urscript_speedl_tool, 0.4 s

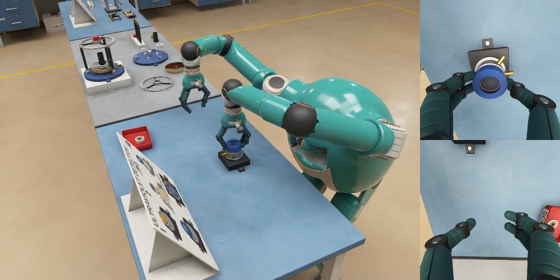R -95 709 1232, 1 100 1, -89 1 -46, 50, tips 0 -34 146, 12 33 147, -12 33 147. L 48 779 1056, 0 100 5, -97 1 -24, 47, tips 0 33 145, 12 -31 146, -12 -31 146. Base. Camera 861, -3 58 81, 100 5 0

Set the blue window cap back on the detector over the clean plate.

speedl(in_tool([0.000, 0.000, 0.000, 0.00, 0.00, 0.00]), a=5) # right
rq_move(155) # right
set_thumb([0.000, 0.000, 0.000]) # right
set_index([0.000, 0.000, 0.000]) # right
set_middle([0.000, 0.000, 0.000]) # right
speedl(in_tool([0.000, 0.001, 0.001, 0.11, 0.03, 2.18]), a=5) # left
rq_move(189) # left
set_thumb([0.000, 0.000, 0.000]) # left
set_index([0.000, 0.000, 0.000]) # left
set_middle([0.000, 0.000, 0.000]) # left
set_base([0.000, 0.000, 0.000])
